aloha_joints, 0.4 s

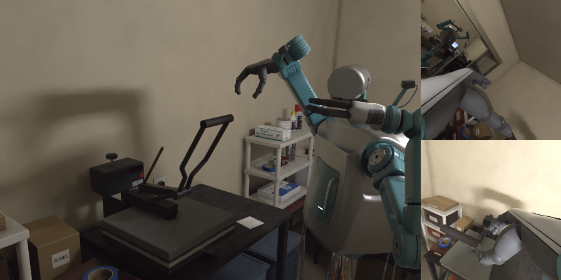R joints 148 18 -91 97 94 -104 124, 387 -57 719, 42 25 -87, 70 -70 14, 55, tips 15 12 124, 21 82 126, 4 82 125. L joints 32 61 56 143 84 -87 121, 270 334 745, 64 -76 12, -76 -65 -3, 96, tips 15 12 123, 21 -106 124, 4 -106 125. Torso joints 675. Camera 641 1216 880, -10 -96 -25, -100 10 1
[0.555, 1.056, 0.971, 2.498, 1.470, -1.519, 2.113, 1.00, 0.015, 0.012, 0.123, 0.021, -0.106, 0.124, 0.004, -0.106, 0.125, 2.587, 0.321, -1.580, 1.686, 1.646, -1.807, 2.170, 0.58, 0.015, 0.012, 0.124, 0.021, 0.082, 0.126, 0.004, 0.082, 0.125, 0.675]

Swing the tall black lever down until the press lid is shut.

[0.556, 1.056, 0.971, 2.498, 1.470, -1.519, 2.112, 1.00, 0.015, 0.012, 0.123, 0.021, -0.106, 0.124, 0.004, -0.106, 0.125, 2.592, 0.332, -1.561, 1.657, 1.677, -1.823, 2.153, 0.58, 0.015, 0.011, 0.124, 0.021, 0.082, 0.125, 0.004, 0.082, 0.125, 0.675]
